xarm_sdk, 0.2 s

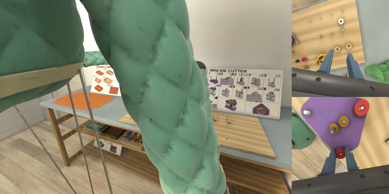R 594 -325 123, 0 0 -100, 91 -42 0, 23. L 708 14 191, 0 0 -100, 52 86 0, 33. Base. Camera -77 -389 458, 84 41 -36, 42 -91 -5
right.set_servo_cartesian([594.3, -324.8, 123.3, -179.7, 0.0, 65.1])
right.set_gripper_position(179)
left.set_servo_cartesian([708.3, 14.4, 190.9, -179.7, -0.1, 149.0])
left.set_gripper_position(257)
base.move(0.0, 0.0, 0.0)

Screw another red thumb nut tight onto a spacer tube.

right.set_servo_cartesian([593.0, -324.0, 124.3, -179.9, -0.4, 59.7])
right.set_gripper_position(294)
left.set_servo_cartesian([708.0, 15.2, 191.0, -179.8, -0.1, 149.0])
base.move(0.0, 0.2, 0.0)
